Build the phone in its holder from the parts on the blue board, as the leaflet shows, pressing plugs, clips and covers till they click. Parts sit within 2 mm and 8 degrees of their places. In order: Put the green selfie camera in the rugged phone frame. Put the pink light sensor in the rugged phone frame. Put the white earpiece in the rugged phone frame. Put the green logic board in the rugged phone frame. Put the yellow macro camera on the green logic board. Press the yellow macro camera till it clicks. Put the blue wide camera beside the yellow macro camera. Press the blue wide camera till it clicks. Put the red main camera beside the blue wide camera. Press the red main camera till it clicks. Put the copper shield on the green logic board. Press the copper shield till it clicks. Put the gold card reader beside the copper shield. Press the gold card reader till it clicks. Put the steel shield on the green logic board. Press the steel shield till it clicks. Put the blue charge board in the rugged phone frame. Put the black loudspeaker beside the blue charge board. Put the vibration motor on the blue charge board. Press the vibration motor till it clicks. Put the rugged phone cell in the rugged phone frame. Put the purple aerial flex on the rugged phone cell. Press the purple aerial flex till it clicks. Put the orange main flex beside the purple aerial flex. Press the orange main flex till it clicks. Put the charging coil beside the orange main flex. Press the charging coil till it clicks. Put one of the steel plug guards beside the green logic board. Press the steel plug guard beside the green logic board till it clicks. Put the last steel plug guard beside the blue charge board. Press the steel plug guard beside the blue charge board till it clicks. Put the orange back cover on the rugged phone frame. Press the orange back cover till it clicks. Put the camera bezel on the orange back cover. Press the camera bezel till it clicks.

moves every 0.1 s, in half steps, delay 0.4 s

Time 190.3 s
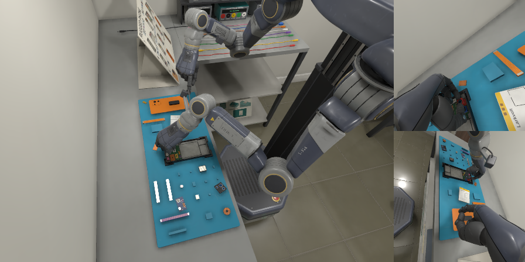C554 R502656426507598518466519408000t533578594i529610622m505540564r490537559l478538555e557644475 L484673354502600501594498534003t517467606i518442608m506456568r490459561l479460555e566642313

hold
Lt500499499
Lt500499500i500501500
Lt500501500i500499500
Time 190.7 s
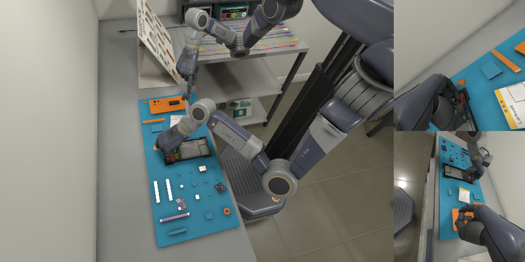C554 R502655426507598518466519408000t533578594i529610622m505540564r490537559l478538555e557644475 L484676354502600504596497529003t517467606i518442608m506456568r490459561l479460555e569643312

Lt500502500i500497500
Lt500503500
Lt500501500
hold
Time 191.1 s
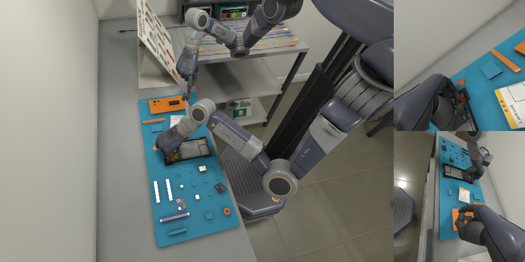C554 R502655426507598518466519408000t533578594i529610622m505540564r490537559l478538555e557644475 L484676354502600504596497529003t517467607i518442608m506456568r490459561l479460555e569643312

L500494500i499498501
L500488500
L502484499i499498500m500500501r500500501l500500501
R501498497 L504482498i500499500m500500502r500500502l500500502
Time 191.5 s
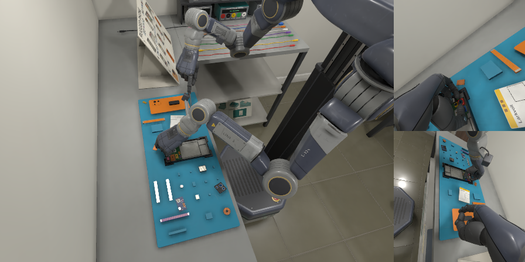C554 R502655426507598518466519408000t533578594i529610622m505540564r490537559l478538555e557644475 L484676354502600504596497529006t517469607i519440607m506456568r490459561l479460555e569644312

R497500484 L508486489501506502500m500501503l500501503
R491504467 L516492477501512502500m500501503r500500502
R485506445500498500500 L524494462498518501500m500500503r500500502l501501502e538508477
R481508429500496500500 L531494449498524501500e549508472
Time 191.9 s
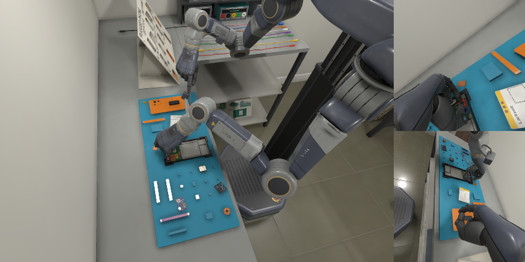C554 R502655426507598518466519408000t533578594i529610622m505540564r490537559l478538555e557644475 L484673354502600504596497529007t517469606i518438608m506456569r490459562l478460556e568643312

R475510416500496500500 L536494441498528501500m500499502r500500502
R474510408499496503500 L538492435498530501500r500501501
R473510407499496503500 L539490434498532501500
R473510407498496501500 L541490433498532501500r500501501
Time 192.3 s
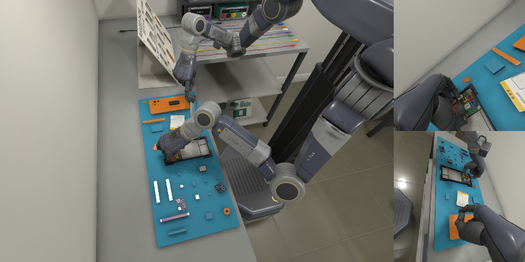C554 R498657415507598518468520407000t533578594i529610622m505540564r490537559l478538555e549642473 L488671346501600503599498516006t517469606i518438608m506457573r490459564l479461559e576645308

R472510405498496501500 L541492433498532501500
R471510407498496501500e440472454 L539492434498532501500e544492476
R474510415499496503500e446472453 L537492438498530501500
R477510425 L534494446497526499500
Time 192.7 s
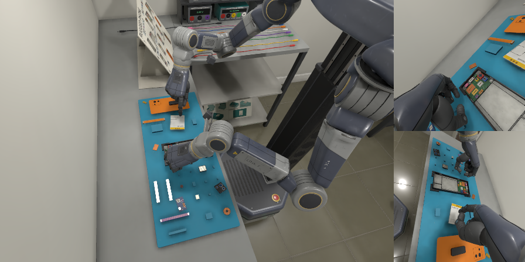C554 R492659395507598519470520407000t533578594i529610622m505540564r490537559l478538555e535638465 L496670332501600502600499493007t517469606i518438608m506456574r490460566l479461559e590647305

R483506442498498501500 L527496458497520499500
R487504460 L519496471500514500500
R493502481 L511496486500508500500
R498500496
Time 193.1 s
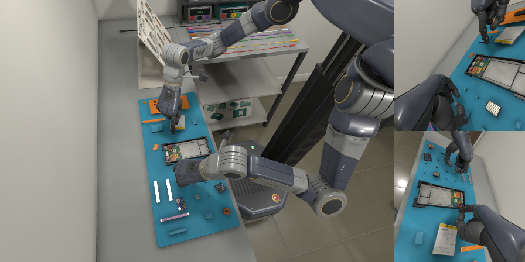C554 R486662376506598519473520406000t533578594i529610622m505540564r490537559l478538555e523633455 L504668319500600501596500471007t517469606i518438608m506456574r491460566l479461559e599646300

R501498502
hold
hold
hold
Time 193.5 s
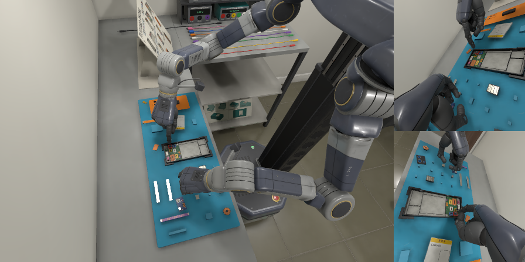C554 R484663370506598519473519406000t533578594i529610622m505540564r490537559l478538555e520631451 L506668314500600500594500465007t517469606i518438608m506456574r491460566l479461559e601645299

R502498504
L500498504
hold
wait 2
R503514501500498500500
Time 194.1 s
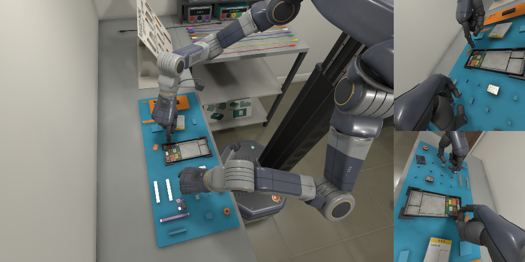C554 R484662370505598518473519406000t533578594i529610622m505540564r490537559l478538555e521631451 L506668314500600500594500465007t517469606i518438608m506456574r491460566l479461559e601645299

R505530502
R505530502
R503522501
R501516502
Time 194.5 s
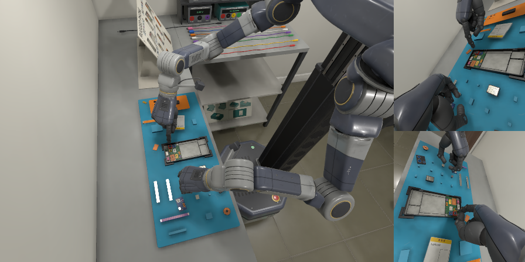C554 R484662370506598518473519406000t533578594i529610622m505540564r490537559l478538555e521631451 L506668315500600500594500465007t517469606i518438608m506456574r491460566l479461559e601645299

R501514502
R501518502
R501528502
R504538503504500500500
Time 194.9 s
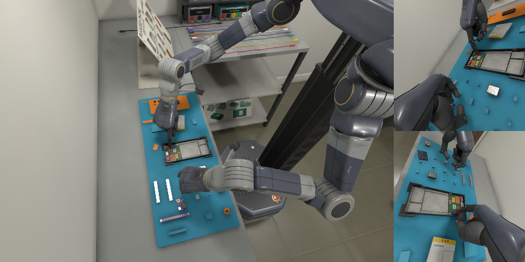C554 R485668370506598518474519405000t533578594i529610622m505540564r490537559l478538555e523633451 L506668315500600500594500465007t517469606i518438608m506456574r491460566l479461559e601645299

R504548503
R504548503i499500500
R504542503
R504524500i498500500
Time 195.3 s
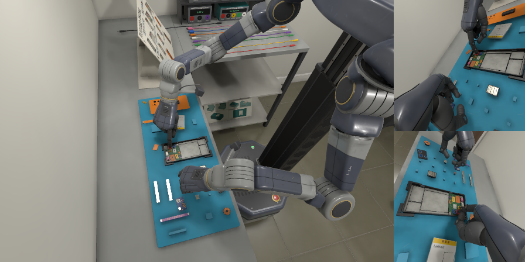C554 R484670370504599514474515405000t533578594i529609622m505540564r490537559l478538555e525635452 L506667315500600500594500465007t517469606i518438608m506456574r491460566l479461559e601644299

R504502500e472478489
R504486498
R502472499
R503460501i499500500
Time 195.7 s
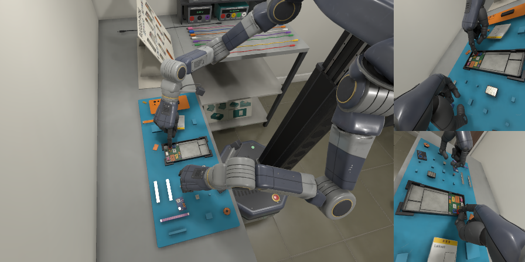C554 R484671370503599510474511404000t533578594i530610621m505540564r490537559l478538555e527637453 L507667316500600500594500465007t517469606i518438608m506456574r491460566l479461559e601645299

R505458502i500499500
R505474502i501500500
R501490502
R501498502
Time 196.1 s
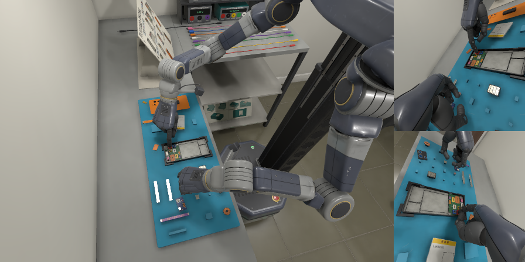C554 R484667370505598517474518405000t533578594i528610621m505540564r490537559l478538555e522633451 L506668314500600500594500465007t517469606i518438608m506456574r491460566l479461559e601645299

hold
R503500505 Lt500504500i499496500
R510498526 L498500505500494500500t500507501i499493500
R520496550 L493500512500486500500
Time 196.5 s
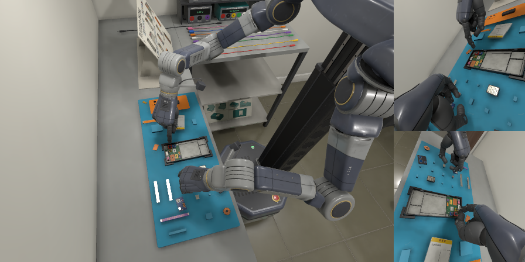C554 R485662370505598519474519405000t533578594i529610621m505540564r490537559l478538555e521631451 L506667315500600500594500465007t517469606i518438608m506456574r491460566l479461559e601645299

R529494579 L487500520500480500500t500504500
R536494598e556526562 L484500523498472501500
R538494606e564526563 L480502527498466501500
R538494602 L476502529500464500500
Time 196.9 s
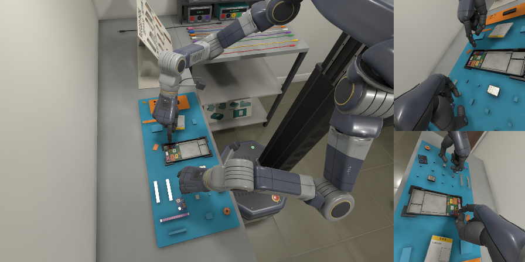C554 R485662372505598519474519405000t533578594i529610621m505540564r490537559l478538555e522632452 L506668315500600500594500467012t517472607i517434608m506456574r491460566l479461559e601645299

R532494585 L476502529500464500500
R523496562 L478502528500464500500
R514498533 L478504528499462503500
R505498511 L476504529499462503500
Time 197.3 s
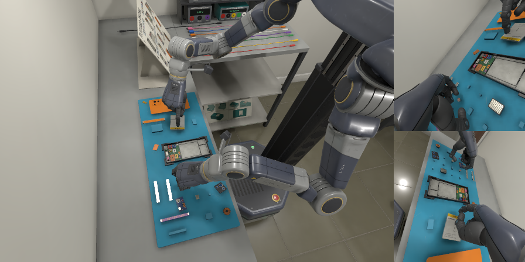C554 R493661395504598518474519405000t533578594i529610621m505540564r490537559l478538555e538640467 L501668321500600500599500489017t517476607i517431608m506456574r491460566l479461559e596647304

L476502529500462500500
L476502529500462500500
R501500502 L478502528500462500500e446486504
L478502528500464500500e443482505
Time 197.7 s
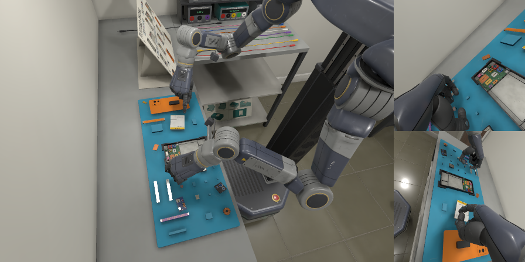C554 R497660406505598518474519405000t533578594i529610621m505540564r490537559l478538555e545642470 L496669327500600500598500517017t517476607i517431608m506456574r491460566l479461559e589648307

L476502529500464500500e442484513
L476502529501462502500e441484520
L477502531501462502500e440482522
L479502530500462500500
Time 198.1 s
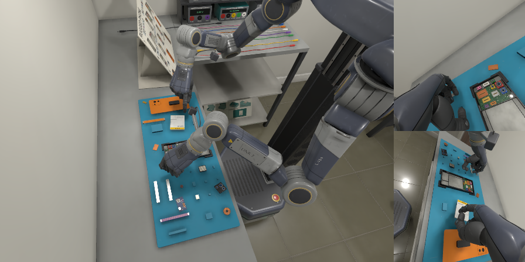C554 R497660406505598519474519405000t533578594i529610621m505540564r490537559l478538555e545642470 L490670333500600500590500544017t517476607i517431608m506456574r491460566l479461559e577645309

L478502528500464500500
L476502529498464501500
L476502529500462500500
L478502528500462500500
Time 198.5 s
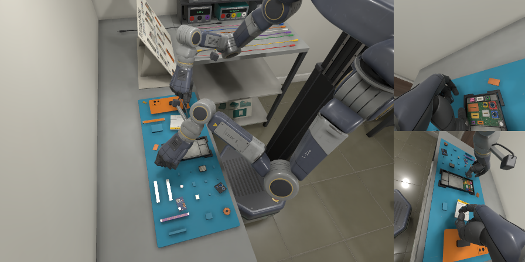C554 R497660406505598519474519405000t533578594i529610621m505540564r490537559l478538555e544642470 L485670340500600500574500568017t517476607i517431608m506456574r491460566l479461559e564642314

L478502528500464500500
L478502528500464500500
L479502526500466500500
L482502522500470500500
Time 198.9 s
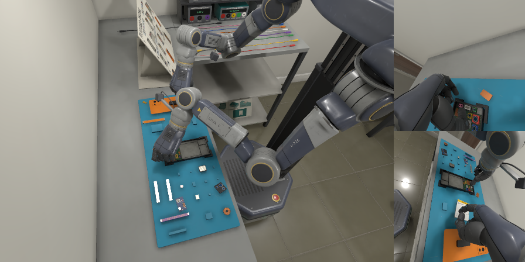C554 R497660406505598519474519405000t533578594i529610621m505540564r490537559l478538555e544642470 L479671346500600500552500586017t517476607i517431608m506456574r491460566l479461559e553637323

L486502518501478502500
L491500513501484502500
L496500506
L500498500500498500500
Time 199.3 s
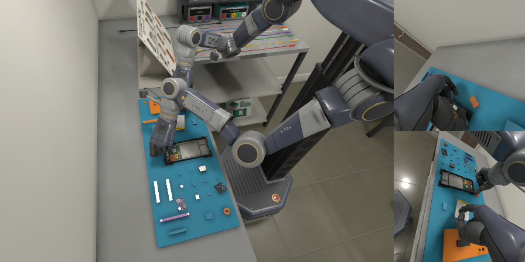C554 R497660406505598519474519405000t533578594i529610621m505540564r490537559l478538555e544642470 L475672351501600500530500595017t517476607i517431608m506456574r491460566l479461559e546631331

hold
hold
hold
hold
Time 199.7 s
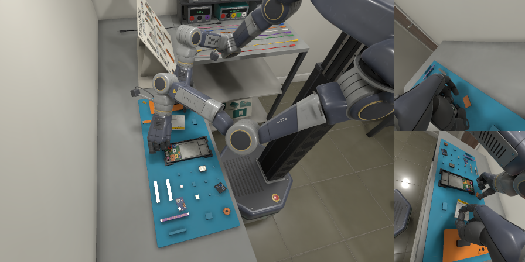C554 R497660406505598519474519405000t533578594i529610621m505540564r490537559l478538555e544642470 L472672354500600500518500598017t517476607i517431608m506456574r491460566l479461559e542627337

R504498498 L504500498
R503498496
L503498496
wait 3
L500506500
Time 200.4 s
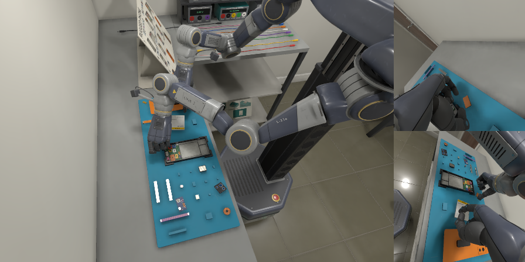C554 R497660406505598519474519405000t533578594i529610621m505540564r490537559l478538555e544642470 L472672354500600500518500598017t517476607i517431608m506456574r491460566l479461559e542628337

L496514500
L495516498
L496516500
L497514499
